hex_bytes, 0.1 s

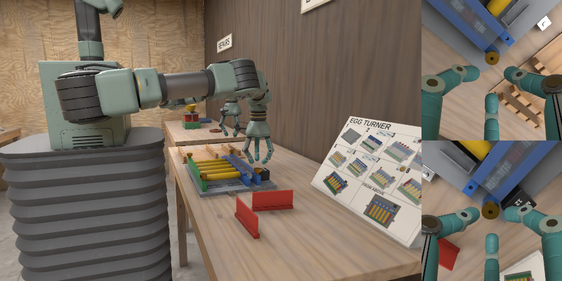R 172 279 953, 0 100 0, 91 0 41, 34, tips 0 -25 147, 22 12 146, -22 13 146. L 98 232 1253, 0 100 -1, -100 0 3, 35, tips 0 25 147, 22 -12 147, -22 -13 146. Base. Camera 387, 0 21 98, 100 2 0

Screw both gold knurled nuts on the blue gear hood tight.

800800800800800800C1A8008008008008008008008008007FB8008A0800802752C23800800800800800800800800800800800800
